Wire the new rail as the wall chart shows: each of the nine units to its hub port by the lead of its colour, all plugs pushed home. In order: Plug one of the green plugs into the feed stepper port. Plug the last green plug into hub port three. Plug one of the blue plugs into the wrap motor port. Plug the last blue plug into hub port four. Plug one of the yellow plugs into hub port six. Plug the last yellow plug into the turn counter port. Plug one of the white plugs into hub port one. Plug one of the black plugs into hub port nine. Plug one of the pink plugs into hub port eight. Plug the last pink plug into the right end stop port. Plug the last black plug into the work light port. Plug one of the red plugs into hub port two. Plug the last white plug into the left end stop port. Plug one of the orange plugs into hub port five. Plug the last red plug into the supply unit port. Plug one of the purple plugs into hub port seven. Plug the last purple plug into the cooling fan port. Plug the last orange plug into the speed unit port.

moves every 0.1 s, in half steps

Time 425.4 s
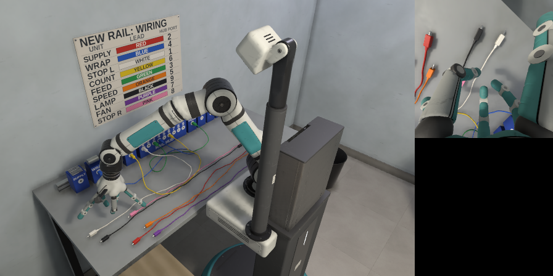C535 R410720449486599494456499590030t500477647i613464629m514519647r486519647l387463629e509612467

R485522430496468499500
R489524447498476499500
R494526466498486499500
R498520482498492500500
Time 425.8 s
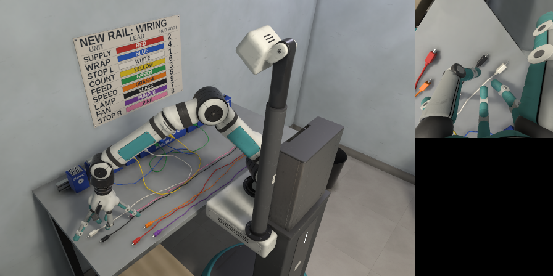C535 R407725437489599490440502580030t500477647i613464629m514519647r486519647l387463629e503617463

R501508494
hold
hold
hold
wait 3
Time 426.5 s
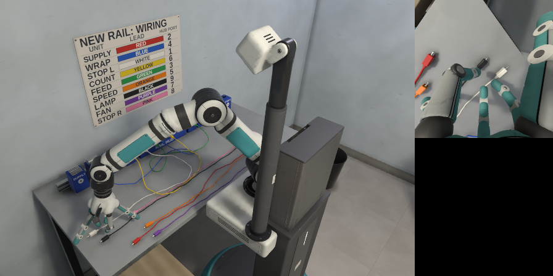C535 R407727436489599489438502579030t500477647i613464629m514519647r486519647l387463629e502617463

R506516490t500503500m498497500r502497500
R510534481498500499500t500503499i499500501m498498499r502498499l501500501
R508538484t500506497i496501504m496495497r504495497l503501502
R504530493t500501500i500499500m500499500r501500500l500501500
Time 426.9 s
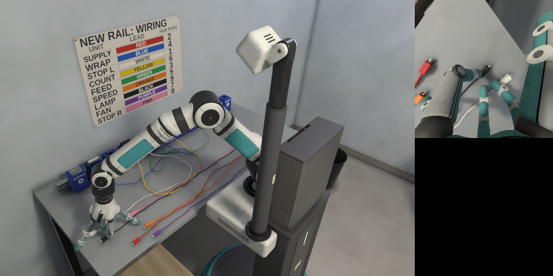C535 R408733433490599488438503579024t500480646i612464630m511516646r488516646l388463630e500619461

R503520497t500502499i499500500m499498499r501498499l500501500
R502510500t500498501i502500498m501501501r499501501l498499498
R502504500t500502501m498498501r501498501l499499499
Rt500502501m498498501
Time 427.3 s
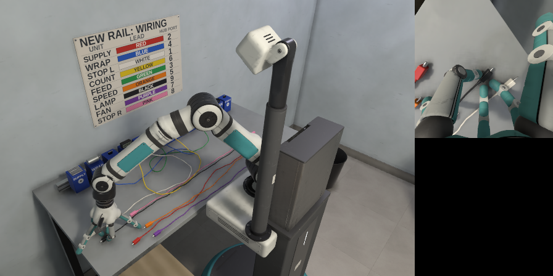C535 R408736433489599488438503579022t500481646i612464629m511515646r489515646l388463629e499620461

R502502500t500504501m497497500r502498501
Rt500505500m497495500r502497501
Rt500505500m497496500r502497501
Rt500505500m497496500r502497501
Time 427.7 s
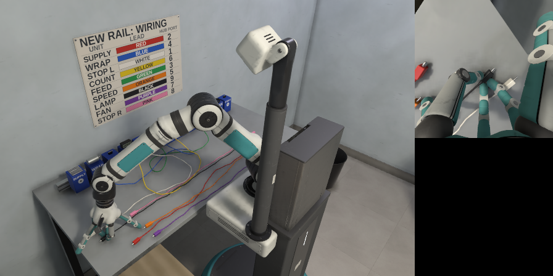C535 R408736433489599488438503579012t500486647i613464629m508511647r492511646l387463629e499620461

Rt500501500r500501501
Rt500504497i499500501m498497497r501498498l501501501
R504498499t500508495i495501505m496494496r503496497l506502505
R504488499t500510493i494502505m495492494r505493495
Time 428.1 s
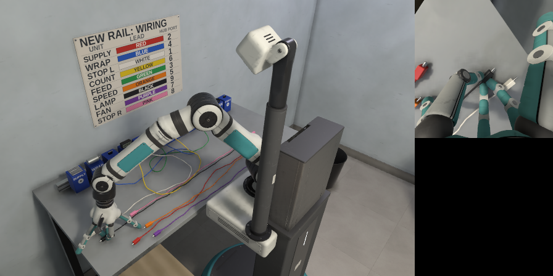C535 R408736433489599488439503579010t500487647i613464629m507510647r492511646l388464630e499620461

R502472500t500508496i494502505m496494496r504495497l506502505
R502460500t500506497i494502505r503496498l506502505
R502458501i494502505l506502505
R502462501i494502505l506502504
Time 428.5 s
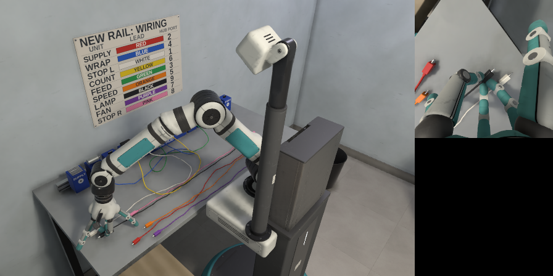C535 R408729433489599488438503579009t500487646i604466636m507510647r493510646l396466637e502618462

R502474500i494502504m497495497l506502504
R502490500l506502504
Rl507502504
Ri496501502l507502504
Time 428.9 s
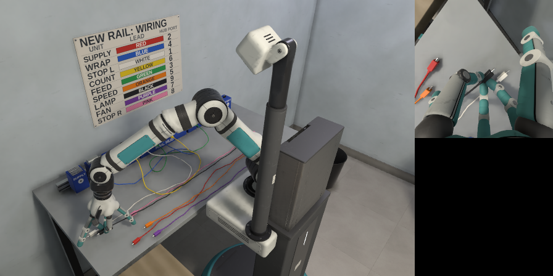C535 R408726433489599488438503579009t500487646i598468641m507510647r493510646l402468641e503617462

R505494503i495502503l506502503
R515478509500502500500i495502503l505502503
R527462518500506500500i495501502r503496497
R548456536500512502500
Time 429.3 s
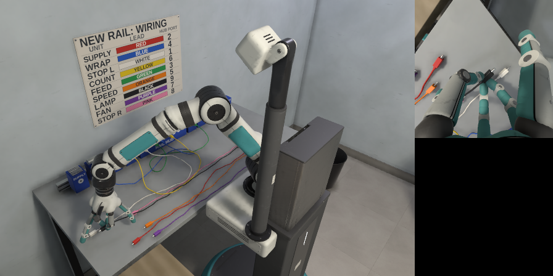C535 R411722435489599488440503580009t500487646i593470644m507510647r493510646l410471645e507614463

R564460552502518501500
R579466569502524501500i498501501m496495497
R588472581502530501500t500507496m496494496r503495497
R594478590502534501500
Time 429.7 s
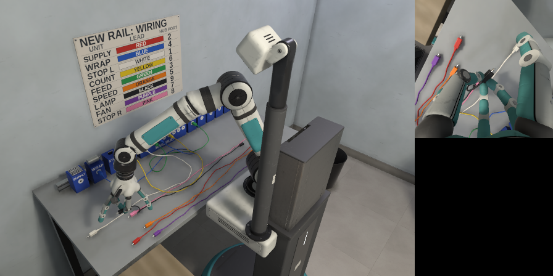C535 R424716447486599491453501588009t500487646i590470644m507510647r493510646l411471645e525604470

R593482595501536504500
R590488599501538504500t500508495m495493495r504494496
R589490602501538504500t500509495
R585492605501538504500
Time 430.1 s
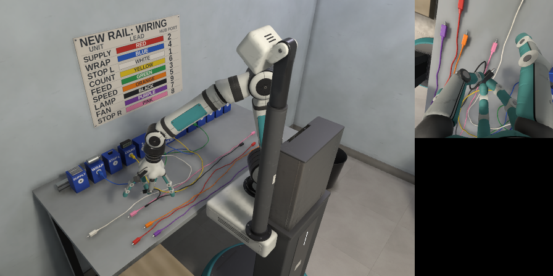C535 R446712471480598496482500598009t500488646i589471645m507510646r493510646l411471645e547599474

R584494607501540504500m495493496
R578496611501540506500
R575498613501540506500
R572498616499540506500
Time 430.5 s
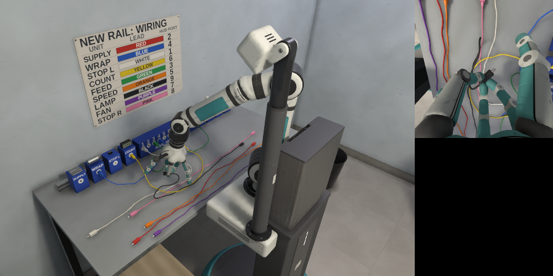C535 R464711496475597502512501599009t500488646i589471645m507510647r493510646l411471645e564599472

R568498617498540507500
R564500620498540509500
R559500624500540508500
R554500627498538509500
